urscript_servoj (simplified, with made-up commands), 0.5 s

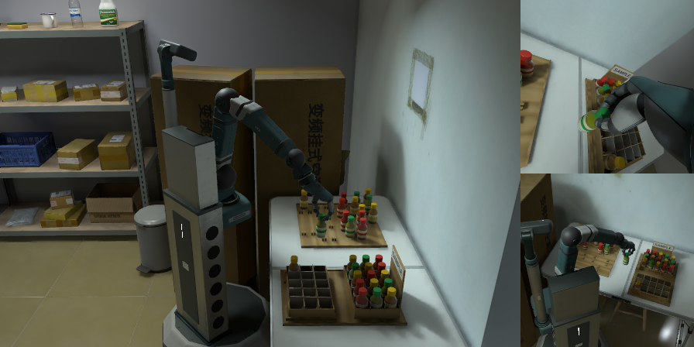R joints 77 2 123 18 1, 183 -456 208, 1 0 -100, 22 -98 0, 19, tips 15 30 124, 21 64 126, 4 63 126. Torso joints 468. Base. Camera -965 -1462 1063, 59 70 -41, 76 -65 -2
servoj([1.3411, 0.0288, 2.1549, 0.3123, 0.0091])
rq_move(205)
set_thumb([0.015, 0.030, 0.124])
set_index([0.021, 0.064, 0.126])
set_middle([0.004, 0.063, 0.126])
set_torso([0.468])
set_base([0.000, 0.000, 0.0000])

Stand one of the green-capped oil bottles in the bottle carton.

servoj([1.5797, 0.1300, 2.0988, 0.2628, -0.0017])
rq_move(244)
set_thumb([0.016, 0.041, 0.122])
set_index([0.021, 0.056, 0.124])
set_middle([0.004, 0.059, 0.124])
set_base([0.000, 0.000, 0.0002])
